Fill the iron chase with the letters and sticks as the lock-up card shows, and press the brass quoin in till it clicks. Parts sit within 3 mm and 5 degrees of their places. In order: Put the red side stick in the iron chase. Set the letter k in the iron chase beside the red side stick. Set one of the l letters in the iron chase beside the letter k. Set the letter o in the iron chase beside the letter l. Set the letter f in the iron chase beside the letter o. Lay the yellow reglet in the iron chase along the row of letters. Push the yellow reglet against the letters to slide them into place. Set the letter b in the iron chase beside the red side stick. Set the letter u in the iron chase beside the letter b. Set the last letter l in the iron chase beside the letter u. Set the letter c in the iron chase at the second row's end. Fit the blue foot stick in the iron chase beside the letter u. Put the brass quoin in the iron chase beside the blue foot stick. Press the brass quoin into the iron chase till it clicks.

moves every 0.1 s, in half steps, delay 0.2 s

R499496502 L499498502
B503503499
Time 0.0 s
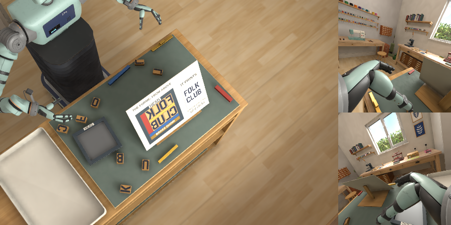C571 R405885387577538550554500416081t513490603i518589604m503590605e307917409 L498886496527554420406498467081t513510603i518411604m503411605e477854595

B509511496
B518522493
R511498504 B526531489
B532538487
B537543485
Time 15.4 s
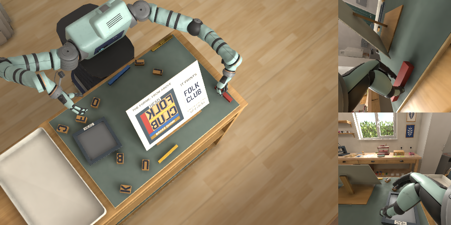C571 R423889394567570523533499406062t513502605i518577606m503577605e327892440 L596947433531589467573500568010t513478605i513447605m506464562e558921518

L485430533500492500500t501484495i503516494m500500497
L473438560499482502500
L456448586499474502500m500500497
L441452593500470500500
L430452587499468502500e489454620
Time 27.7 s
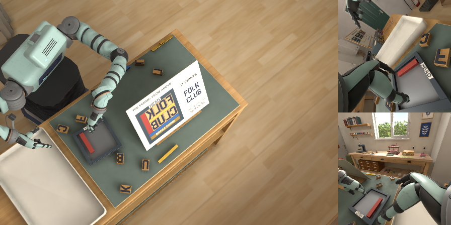C571 R383889353557570543561500421060t512490603i513588604m505537562e279892366 L436923380513599490557500582041t513497604i513424605m506464562e460909466

L569480567512454535500
L568486569508454535500
L566490568505454532500
L563496565503456531500
L557500558501460530500
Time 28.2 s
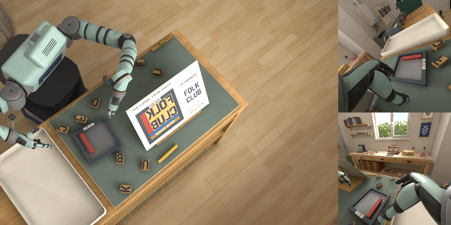C571 R383889353557570543561500421060t512490603i513588604m505537562e279892366 L454916398482598502515501599042t513498604i513424605m505464562e469905486

L546500548500470523500
L533500536498478516500
L516498519499488508500
L503498508
L499496502500500500500
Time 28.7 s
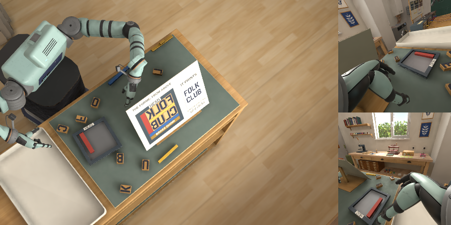C571 R383889353557570543561500421060t512490603i513588604m505537562e279892366 L468916411460591492481500598042t513498604i513424605m505464562e473908504

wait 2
L499498504
hold
R506492502503500497500
R516488504507498492500
R526482504513498488500e516490487
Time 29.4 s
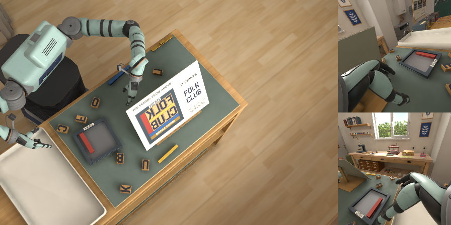C571 R383889353557570543561500421060t512490603i513588604m505537562e279892366 L469916412459591491480500598042t513498604i513424605m505464562e473908505

R536474501519498484500e521484484
R546468498524498477500e528486477
R556462494532498473500e532490472
R563456487540502468500e540490468
R569452475548506463500e546496464
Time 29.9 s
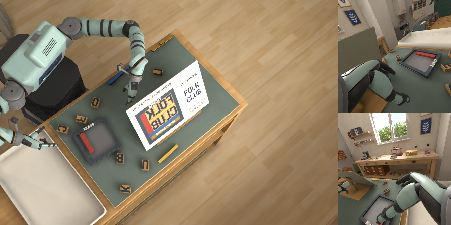C571 R392883353564555554562503422060t512490603i513588604m505537562e283890362 L469916412459591492480500598042t513498604i513424605m505464562e473908505

R570448458557510457500e549500461
R569452436566516455500e554508459
R565462409576522452500e558516456
R557482374586530449500e560530454
R545504342599540448500e563542453
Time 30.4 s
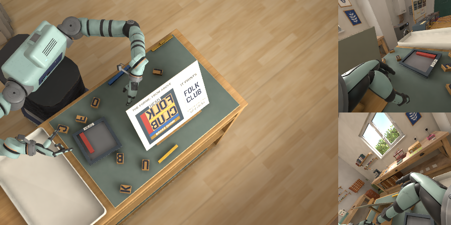C571 R412869343578500563562520424060t513490603i513588604m505537562e296889353 L469916412459591491480500598042t513498604i513424605m505464562e473908505

R530526325622542444500e571552454
R520526347639526438500e569558460
R521508399638504431500e572544469
R532492444632486428500e575532477
R545482477628474427500e580524481
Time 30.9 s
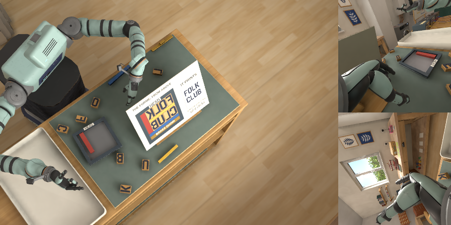C571 R424868300566425494563560451060t512490603i513588604m505537562e313900341 L469916412459591492480500598042t513498604i513424605m505464562e473908505

R558484494627468426500e582514488
R567486509624466427500e586504494
R572488519623466429500e588500499
R573496521624470432500e590498504
R567508515623482436500e588496510
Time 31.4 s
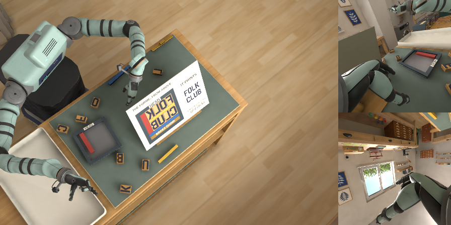C571 R436867289531453417595512529060t513490603i513588604m505537562e333905337 L469916412459591492480500598042t513498604i513424605m505464562e473908505

R557526502622496439500e582494514
R543546493619510447500e575498518
R534560494614522454500e571494521
R528566500608530458500e568494524
R524564511598536462500e569494526
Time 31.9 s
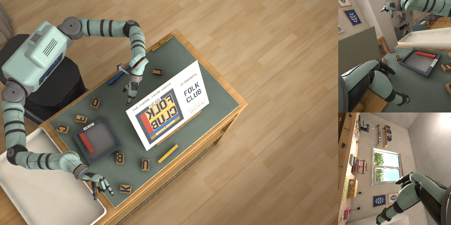C571 R454877289537540416572431499060t512490603i513589604m505537562e353904340 L469916412459591492480500598042t513498604i513424605m505464562e473908505

R520560520587540467500e564496529
R517554528578540470500e558494528
R513548533569540475500e555492530
R509540533558540482500e550492532
R506536534548538486500e546494530
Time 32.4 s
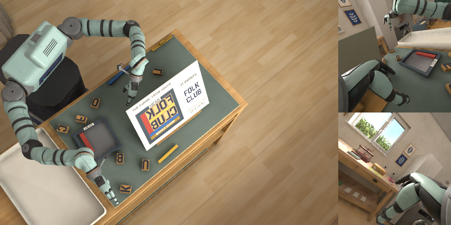C571 R461897294540584463533449421060t513490603i513589604m505537562e369903346 L469916412459591492480500598042t513498604i513424605m505464562e473908505

R504528534540534490500e538494529
R503522531533528491500e533496525
R501518526526524495500e527494523
R498512521519520496500
R497508518513516499500
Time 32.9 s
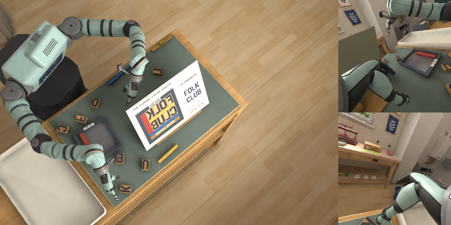C571 R464907303544589489498488401060t513490603i513589604m505537562e378902352 L469916412459591492480500598042t513498604i513424605m505464562e473908505

R495504513509510499500
R495500507
hold
hold
hold
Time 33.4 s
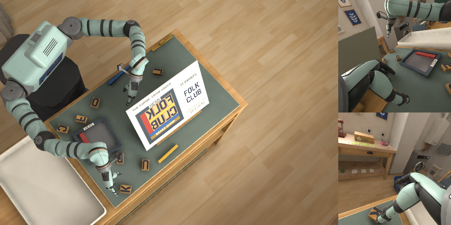C571 R464910306545589493485500401060t513490603i513589604m505537562e381901354 L469916412459591491480500598042t513498604i513424605m505464562e473908505

hold
hold
R494496504
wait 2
R495502502t500502501i500499500
R495518502t500510501i500494501
R495538502t500512501i500489501
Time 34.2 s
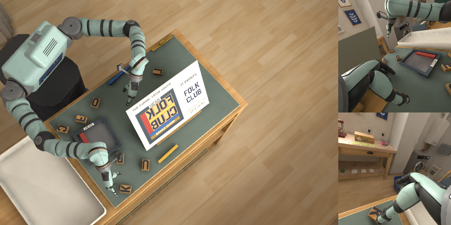C571 R464910306545589493486500401060t513490603i513589604m505537562e381901354 L469916412459591491480500598042t513498604i513424605m505464562e473908505

R497560503t500511500i500489500
R497576503t500509500i500492499
R497578503i499493499
R495570502t500503498i500496500
R495556502t500501500i500493500
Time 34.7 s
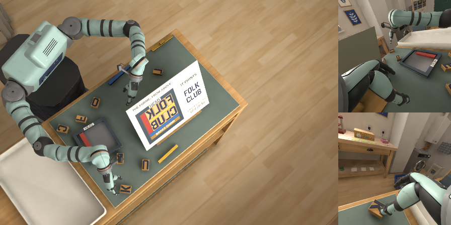C571 R463926307545589493485499401038t513504606i513574605m505537562e377909350 L469916412459591491480500598042t513498604i513424605m505464562e473908505

R497538503t501520499i502477497m500500498
R497520503t500503500i500499500m500500501
Ri500505500m500500501
Ri499512501
hold
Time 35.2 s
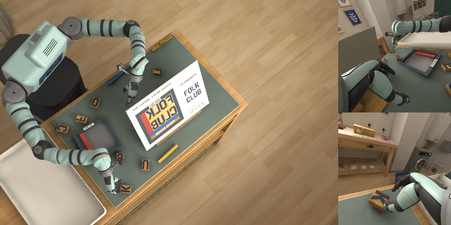C571 R463938307545589493485500401021t513515605i513560605m505537562e375917348 L469916412459591491480500598042t513498604i513424605m505464562e473908505

R497496501
hold
hold
R514506503500498500500
R528516504
R526522506500498500500
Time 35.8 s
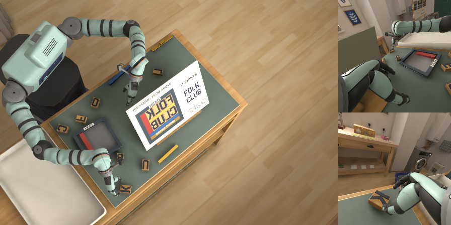C571 R464938306545589493486500401031t512509604i513569605m505537563e375917348 L469916412459591491480500598042t513498604i513424605m505464562e473908505

R518524505501498498500
R507522503
R499516502t500504500i500497500
R497510501t500506500i500495500
R497504503t500506500
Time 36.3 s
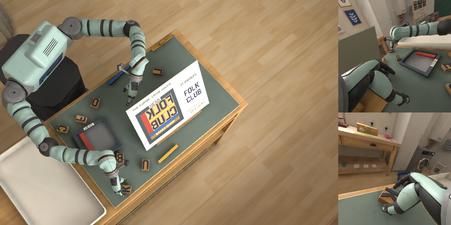C571 R470945307545589495487501401031t512509604i513569605m505537563e380919352 L469916412459591491480500598042t513498604i513424605m505464562e473908505

R497500503t500505500i500495500
Rt500504500i500495500
Rt500499500i500499500
Rt501514497i502485497m500500499
R497492503t503533489i504468488m500500497
R497472503t506545478i507458477e509480505
